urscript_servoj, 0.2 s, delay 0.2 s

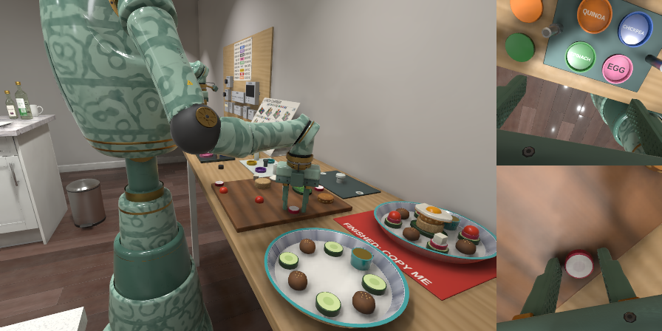R joints 7 36 -16 92 71 -107 -3, 363 -364 32, -1 1 -100, 78 -63 -1, 41. L joints 31 76 -50 126 98 -98 76, 307 353 192, 0 0 -100, 0 -100 0, 110. Torso joints 525. Base. Camera -33 -863 357, 42 85 -32, 90 -44 2
servoj([0.1242, 0.6289, -0.2789, 1.6031, 1.2369, -1.8662, -0.0570]) # right
rq_move(161) # right
servoj([0.5403, 1.3308, -0.8756, 2.1967, 1.7160, -1.7063, 1.3316]) # left
rq_move(0) # left
set_torso([0.525])
set_base([0.000, 0.000, 0.0000])

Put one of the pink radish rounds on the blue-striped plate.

servoj([0.1201, 0.6275, -0.2803, 1.6051, 1.2223, -1.8546, -0.0599]) # right
rq_move(196) # right
set_base([0.000, 0.000, 0.0005])
